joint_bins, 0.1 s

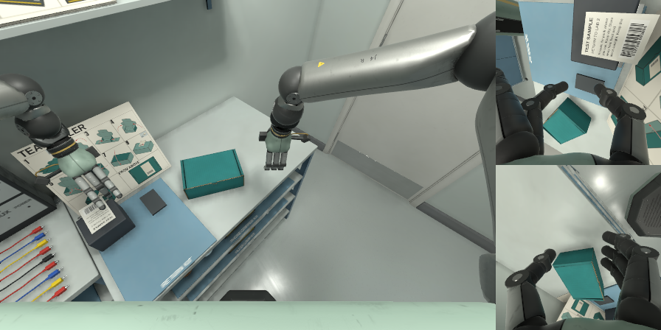R joints 110 19 -123 97 -55 4 -15, 588 -82 1027, 20 6 -98, -98 -4 -21, 70, tips 0 -44 145, 23 43 147, 0 43 146, -23 43 147. L joints 110 64 -126 86 -82 31 -25, 444 438 1025, -26 -28 -92, 62 69 -39, 39, tips 0 33 145, 23 -102 129, 0 -23 146, -23 -102 129. Torso joints 839. Base. Head 0 52. Camera 131 2 1559, 61 0 -79, 0 -100 0

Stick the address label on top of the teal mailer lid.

128 128 128 128 128 128 128 140 128 128 128 128 128 128 128 128 128 128 128 128 129 128 120 118 126 133 115 56 128 125 126 128 129 129 128 136 125 128 129 129 129 128 128 128 128 128
